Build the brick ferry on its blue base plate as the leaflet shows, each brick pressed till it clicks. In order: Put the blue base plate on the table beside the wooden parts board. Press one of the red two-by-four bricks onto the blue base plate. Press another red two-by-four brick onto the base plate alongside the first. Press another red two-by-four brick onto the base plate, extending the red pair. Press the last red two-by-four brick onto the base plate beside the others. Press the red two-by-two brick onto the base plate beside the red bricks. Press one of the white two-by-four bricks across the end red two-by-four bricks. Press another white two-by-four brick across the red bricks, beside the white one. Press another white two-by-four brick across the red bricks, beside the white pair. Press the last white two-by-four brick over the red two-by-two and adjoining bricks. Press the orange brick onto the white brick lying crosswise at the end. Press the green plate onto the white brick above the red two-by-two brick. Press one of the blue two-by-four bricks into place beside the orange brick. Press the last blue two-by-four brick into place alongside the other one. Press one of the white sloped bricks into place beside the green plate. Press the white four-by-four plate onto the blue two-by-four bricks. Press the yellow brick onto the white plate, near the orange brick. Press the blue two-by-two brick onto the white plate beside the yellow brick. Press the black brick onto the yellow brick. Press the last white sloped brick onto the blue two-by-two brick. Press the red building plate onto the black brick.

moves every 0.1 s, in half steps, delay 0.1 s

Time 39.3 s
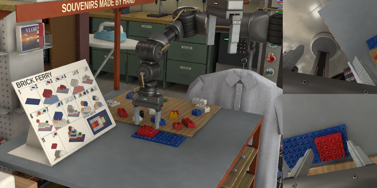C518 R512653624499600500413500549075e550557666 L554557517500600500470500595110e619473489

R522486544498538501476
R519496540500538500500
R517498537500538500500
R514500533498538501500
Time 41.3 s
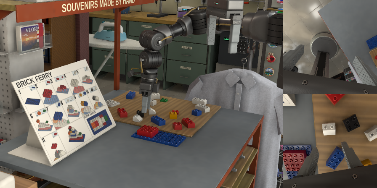C518 R509650656494600501531500595051e562558680 L554557518500600500470500595110e619473489

R475500520501538502500
R475500520502538501500
R475500520502538501500
R473500521501538502500
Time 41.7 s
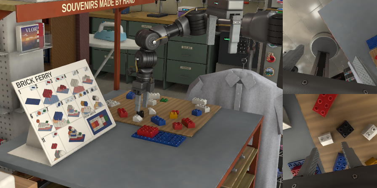C518 R503651660494600504555500583051e560559677 L554557518500600500470500595110e619473489

R473500521501538502500
R473500521502538501500e478496477
R471500521502538501500e475496474
R469500522502538501500e477502472
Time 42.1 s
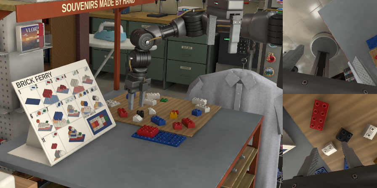C518 R498651665495600506576500565051e556559673 L554557518500600500470500595110e619472489

R468502524500538500500
R464502527500538500500
R463504530502538501500
R461512529502534501500
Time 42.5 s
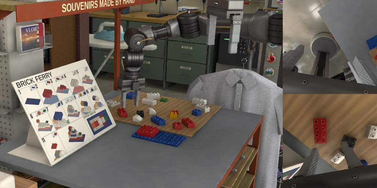C518 R491651670496600508591500543051e549562665 L554557518500600500470500595110e619472489

R464516526502528501500
R477512515502516499500
R490502507
hold
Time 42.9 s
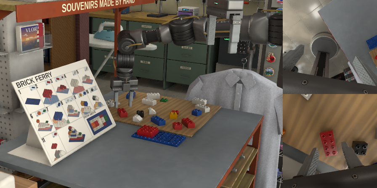C518 R485654674498600509596500527051e543566653 L554557517500600500470500595110e619472489

R502498501501500502500
hold
hold
hold
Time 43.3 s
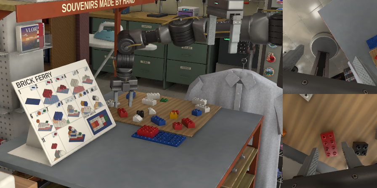C518 R485653675497600509596500527051e544566654 L554557518500600500470500595110e619472489

R498514499
R498528501
R498534501
R500530500
